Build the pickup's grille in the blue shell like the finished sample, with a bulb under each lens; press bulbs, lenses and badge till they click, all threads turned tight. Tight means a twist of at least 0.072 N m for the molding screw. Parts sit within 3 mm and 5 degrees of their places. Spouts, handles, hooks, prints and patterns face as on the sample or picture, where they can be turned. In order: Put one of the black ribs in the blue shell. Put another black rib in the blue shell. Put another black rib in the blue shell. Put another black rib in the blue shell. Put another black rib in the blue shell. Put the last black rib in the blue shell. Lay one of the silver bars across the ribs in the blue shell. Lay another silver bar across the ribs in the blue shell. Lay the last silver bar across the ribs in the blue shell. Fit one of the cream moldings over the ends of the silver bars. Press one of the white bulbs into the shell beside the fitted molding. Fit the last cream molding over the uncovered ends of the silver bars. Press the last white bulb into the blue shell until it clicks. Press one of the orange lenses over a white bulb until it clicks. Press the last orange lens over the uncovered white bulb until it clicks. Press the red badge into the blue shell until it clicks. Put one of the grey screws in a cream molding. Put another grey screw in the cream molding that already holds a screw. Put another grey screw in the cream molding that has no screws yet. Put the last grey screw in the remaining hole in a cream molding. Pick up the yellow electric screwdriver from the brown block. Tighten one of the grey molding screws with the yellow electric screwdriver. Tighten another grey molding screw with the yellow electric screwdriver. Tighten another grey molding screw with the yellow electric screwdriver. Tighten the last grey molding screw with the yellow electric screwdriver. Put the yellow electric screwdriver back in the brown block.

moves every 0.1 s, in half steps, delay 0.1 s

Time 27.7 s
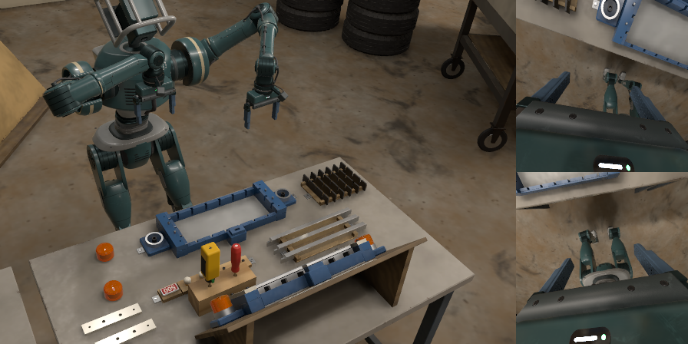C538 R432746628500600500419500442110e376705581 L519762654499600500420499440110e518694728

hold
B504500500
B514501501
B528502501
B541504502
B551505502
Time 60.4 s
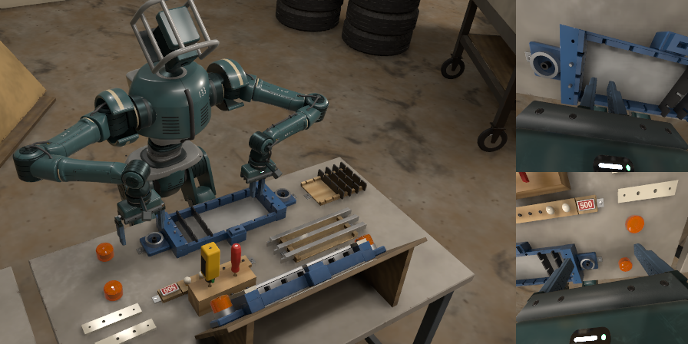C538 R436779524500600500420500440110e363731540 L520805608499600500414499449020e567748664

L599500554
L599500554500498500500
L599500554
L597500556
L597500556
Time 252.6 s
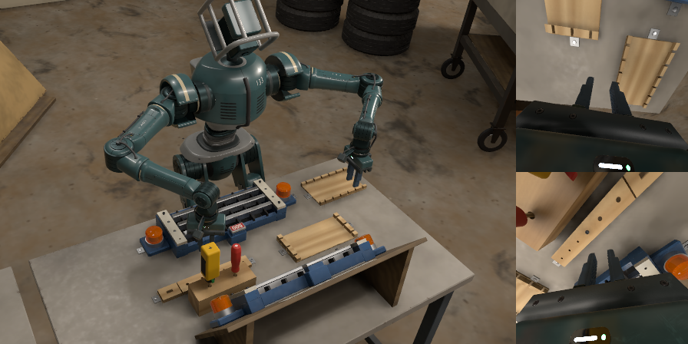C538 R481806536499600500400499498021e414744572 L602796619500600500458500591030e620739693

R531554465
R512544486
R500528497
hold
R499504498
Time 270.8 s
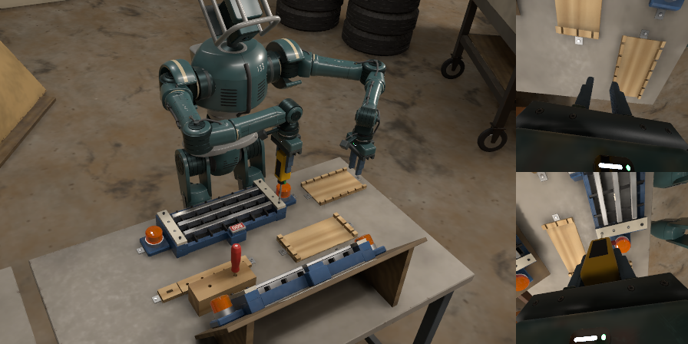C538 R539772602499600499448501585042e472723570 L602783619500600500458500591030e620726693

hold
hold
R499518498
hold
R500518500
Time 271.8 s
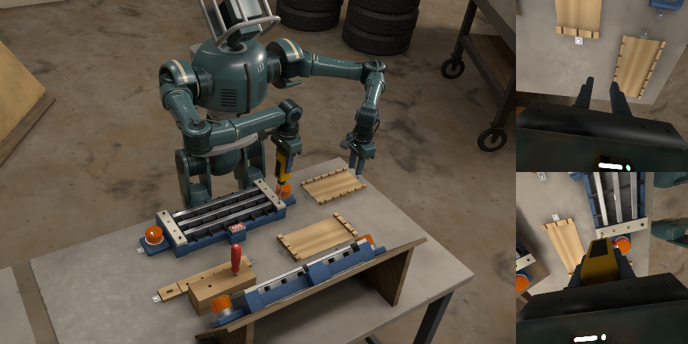C538 R539772602500600499448501585042e472723570 L602783619500600500458500591030e620726693

hold
R502518499501502502500
hold
R499518498
hold
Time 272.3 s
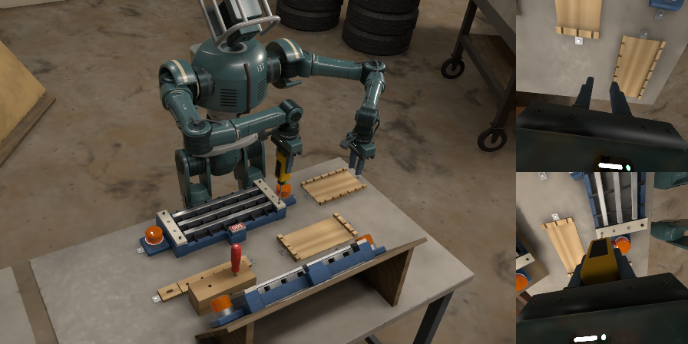C538 R539772602499600499447500585042e472723570 L602783619500600500458500591030e620726693

hold
R499508498500500500500
R499500498501496502500
R499496498501488502500
R500492500500482500500
R498482501
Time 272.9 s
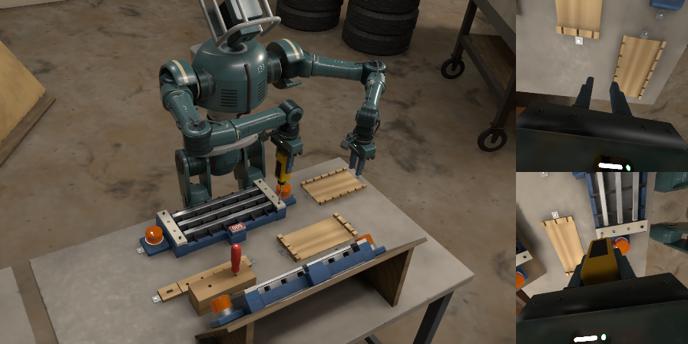C538 R539772601499600500442500581042e472723570 L602783619500600500458500591030e620726693

R497474502500494500500
R491460514
R481450531500500500500
R467454553
R456468572
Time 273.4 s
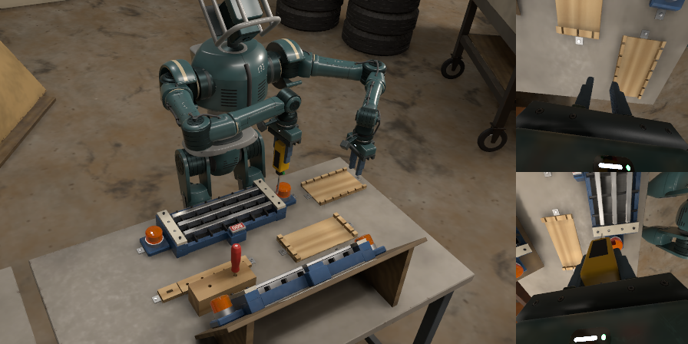C538 R536763606499600499439500579042e472719570 L602783619500600500458500591030e620726693

R450484581
R450494581
R454508573
R463516561
R479520535
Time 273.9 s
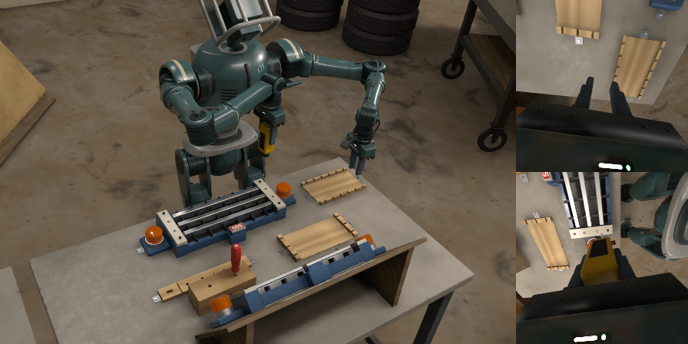C538 R523762627500600499439500579042e475716572 L602783619500600500458500591030e620726693

R492518513
R500512503
R500506500
R500502500
hold
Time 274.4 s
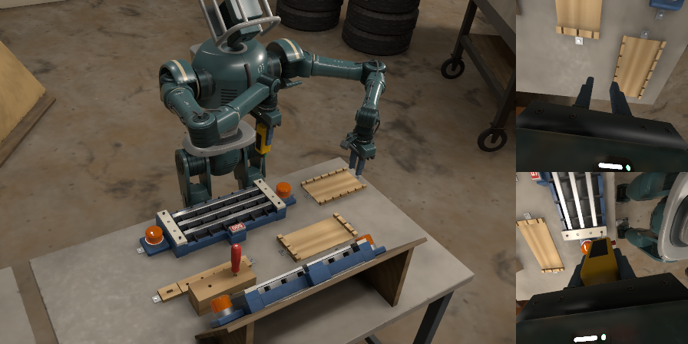C538 R522765629499600500439500579042e476717572 L602783619500600500458500591030e620726693

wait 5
R500500500
hold
hold
hold
R503510500
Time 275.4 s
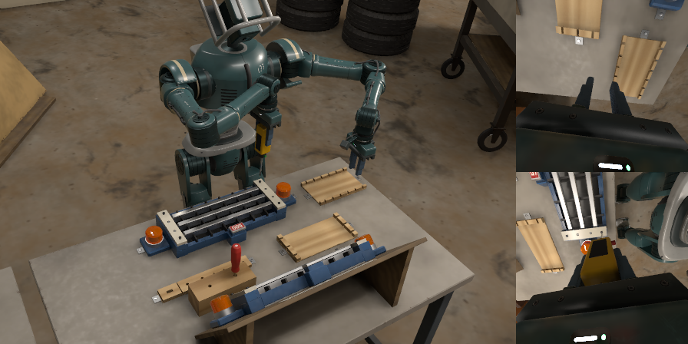C538 R522765629499600500439500579042e476718572 L602783619500600500458500591030e620726693

R504520499
R502522499
R500518500
R500516500
R500514500
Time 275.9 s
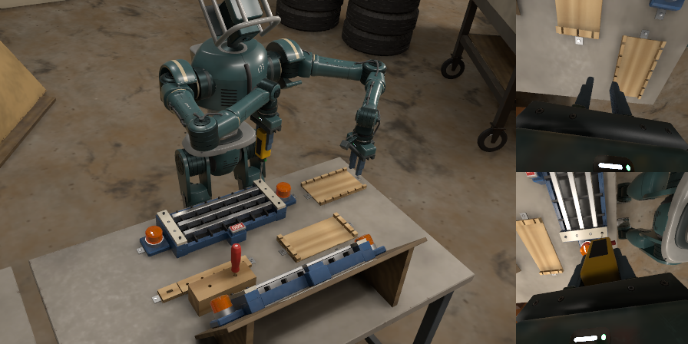C538 R523770629499600499439500579042e476720571 L602783619500600500458500591030e620726693

R500512500
R500516500
R500518500
R500520500
hold
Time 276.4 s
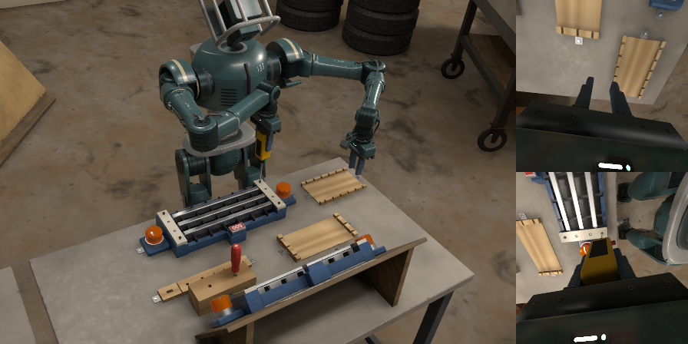C538 R523771629499600499439500579042e476721572 L602783619500600500458500591030e620726693

hold
R500522500
hold
hold
hold
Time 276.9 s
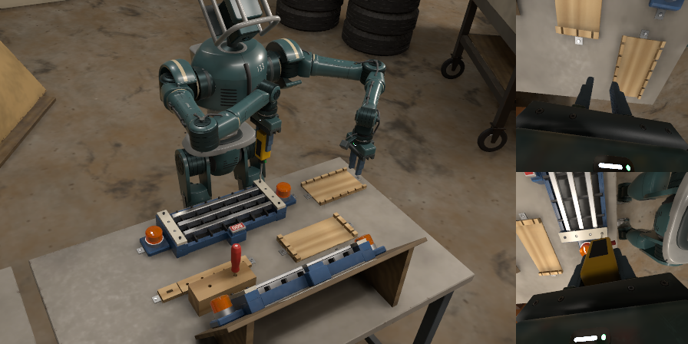C538 R523771629499600499439500579042e477721572 L602783619500600500458500591030e620726693

hold
hold
R500522500
hold
hold
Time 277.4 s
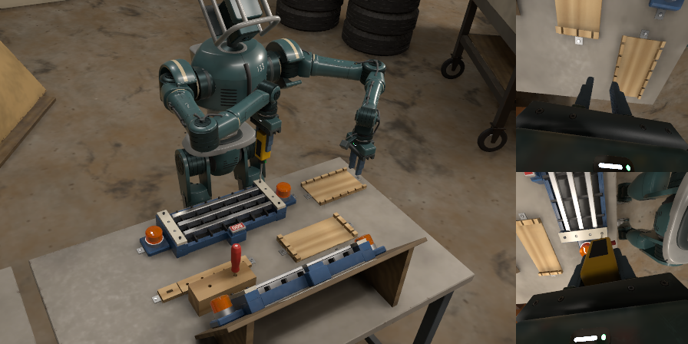C538 R523771629499600499439500579042e477721572 L602783619500600500458500591030e620726693

hold
hold
R500522500
hold
hold
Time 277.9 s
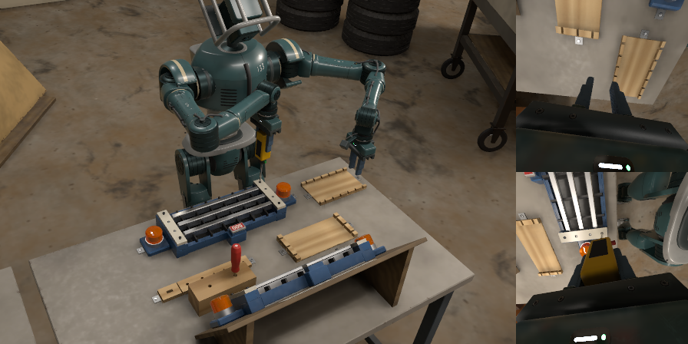C538 R523772629499600499439500579042e477721572 L602783619500600500458500591030e620726693

hold
R500522500
hold
hold
hold
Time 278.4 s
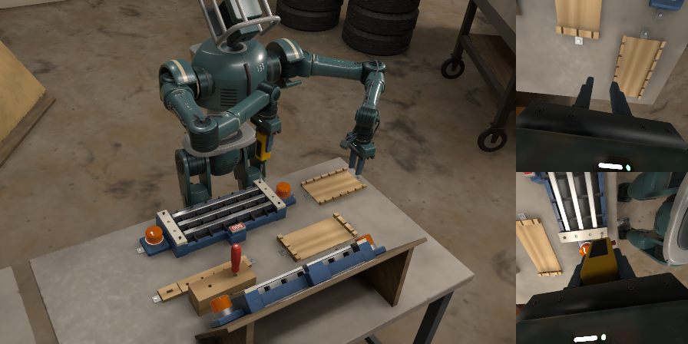C538 R523772629499600499439500579042e477721572 L602783619500600500458500591030e620726693

R500522500
hold
R500520500500502500500
hold
hold
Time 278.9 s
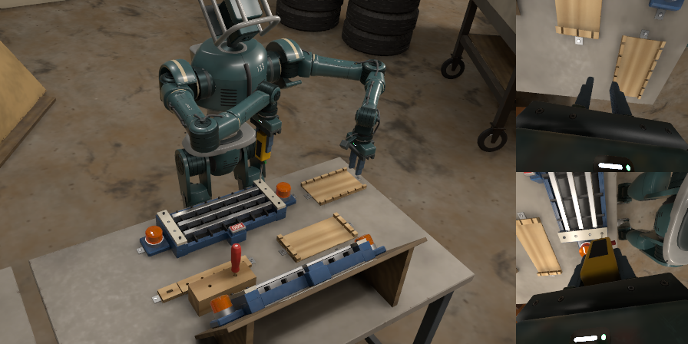C538 R523772629499600499438500579042e477722572 L602783619500600500458500591030e620726693

hold
hold
R499518498
R499516498
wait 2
R499508498500500500500
R499502498500496500500
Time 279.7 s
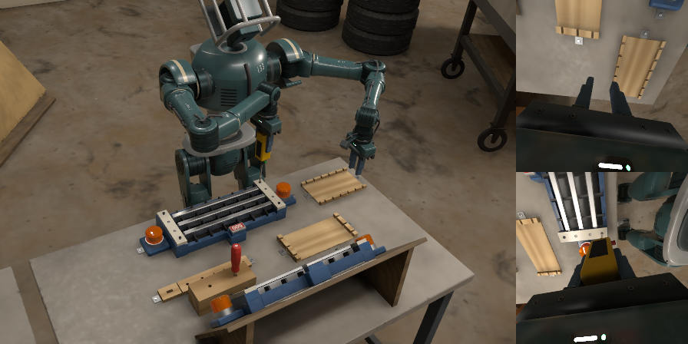C538 R523772629499600499438500578042e477722572 L602783619500600500458500591030e620726693

R499498498500488500500
R500494500500482500500
R500482500
R496470495
R483454480500498500500
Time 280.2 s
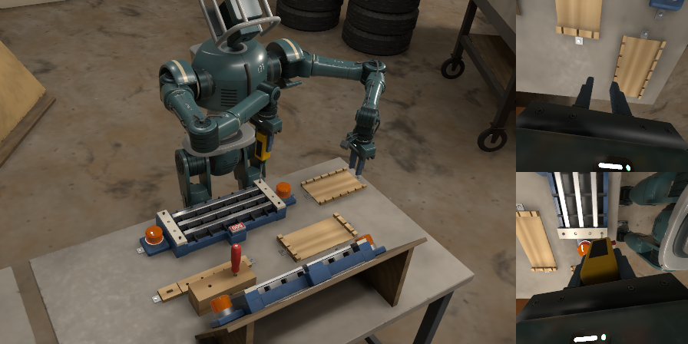C538 R523770629499600499431500572042e476720571 L602783619500600500458500591030e620726693

R465446461
R445452444
R432466433
R424480429
R420488430e372504487
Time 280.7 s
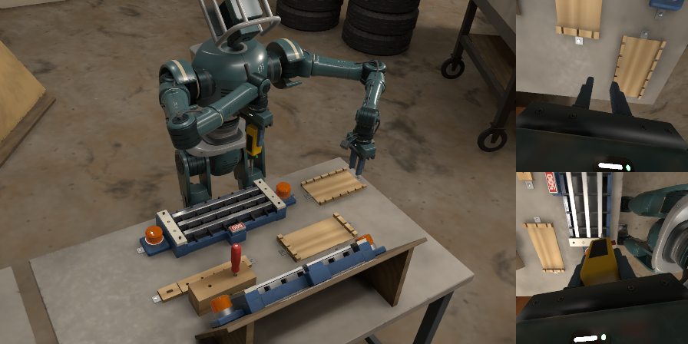C538 R512759618499600500430500572042e460717567 L602783619500600500458500591030e620726693

R416494432
R413496435
R411500438
R409500442
R407500446
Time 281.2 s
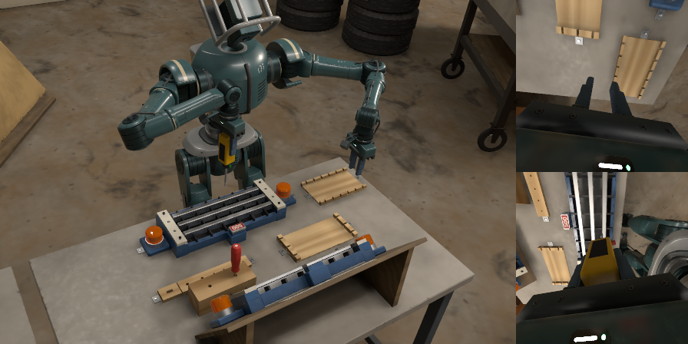C538 R489758601499600500430500572042e425720568 L602783619500600500458500591030e620725693

R406498449
R403498454
R401498456
R399502460
R400504464
